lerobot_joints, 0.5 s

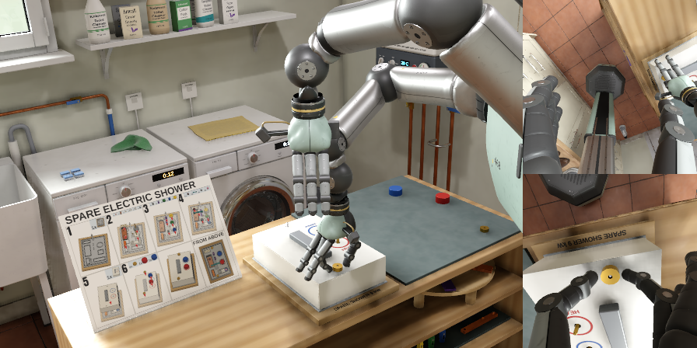R joints 83 58 -104 117 -74 -12 120, 422 -289 119, 0 0 -100, 89 47 0, 31, tips 0 -25 144, 23 95 135, 0 24 146, -23 94 137. L joints 138 3 -116 94 -63 46 -89, 483 -29 440, 0 0 -100, 0 -100 0, 126, tips 0 76 145, 23 -74 147, 0 -74 147, -23 -74 147. Torso joints 909. Base. Camera 494 999 903, 7 -92 -38, -100 -5 -6
{"right_j1.pos": 83.1, "right_j2.pos": 58.2, "right_j3.pos": -103.6, "right_j4.pos": 117.3, "right_j5.pos": -74.4, "right_j6.pos": -12.4, "right_j7.pos": 120.1, "right_grip.pos": 25, "right_thumb_x.pos": 0.0, "right_thumb_y.pos": -25.2, "right_thumb_z.pos": 144.5, "right_index_x.pos": 23.0, "right_index_y.pos": 94.9, "right_index_z.pos": 135.0, "right_middle_x.pos": 0.0, "right_middle_y.pos": 23.6, "right_middle_z.pos": 146.2, "right_ring_x.pos": -23.0, "right_ring_y.pos": 93.8, "right_ring_z.pos": 136.7, "left_j1.pos": 137.9, "left_j2.pos": 3.1, "left_j3.pos": -116.0, "left_j4.pos": 94.2, "left_j5.pos": -63.4, "left_j6.pos": 46.0, "left_j7.pos": -89.1, "left_grip.pos": 100, "left_thumb_x.pos": 0.0, "left_thumb_y.pos": 75.7, "left_thumb_z.pos": 144.9, "left_index_x.pos": 23.0, "left_index_y.pos": -74.1, "left_index_z.pos": 146.5, "left_middle_x.pos": 0.0, "left_middle_y.pos": -74.1, "left_middle_z.pos": 146.5, "left_ring_x.pos": -23.0, "left_ring_y.pos": -74.1, "left_ring_z.pos": 146.5, "t1.pos": 908.9, "forward.pos": 0.0, "left.pos": 0.0, "turn_left.pos": 0.0}

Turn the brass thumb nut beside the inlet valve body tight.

{"right_j1.pos": 86.3, "right_j2.pos": 58.0, "right_j3.pos": -107.9, "right_j4.pos": 117.3, "right_j5.pos": -72.0, "right_j6.pos": -11.5, "right_j7.pos": 54.8, "right_grip.pos": 25, "right_thumb_x.pos": 0.0, "right_thumb_y.pos": -26.1, "right_thumb_z.pos": 144.5, "right_index_x.pos": 23.0, "right_index_y.pos": 101.9, "right_index_z.pos": 130.0, "right_middle_x.pos": 0.0, "right_middle_y.pos": 24.0, "right_middle_z.pos": 146.2, "right_ring_x.pos": -23.0, "right_ring_y.pos": 98.7, "right_ring_z.pos": 132.7, "left_j1.pos": 137.8, "left_j2.pos": 3.1, "left_j3.pos": -116.0, "left_j4.pos": 94.2, "left_j5.pos": -63.3, "left_j6.pos": 45.9, "left_j7.pos": -89.0, "left_grip.pos": 100, "left_thumb_x.pos": 0.0, "left_thumb_y.pos": 75.8, "left_thumb_z.pos": 144.9, "left_index_x.pos": 23.0, "left_index_y.pos": -74.1, "left_index_z.pos": 146.5, "left_middle_x.pos": 0.0, "left_middle_y.pos": -74.1, "left_middle_z.pos": 146.5, "left_ring_x.pos": -23.0, "left_ring_y.pos": -74.1, "left_ring_z.pos": 146.5, "t1.pos": 909.5, "forward.pos": 0.0, "left.pos": 0.2, "turn_left.pos": 0.0}
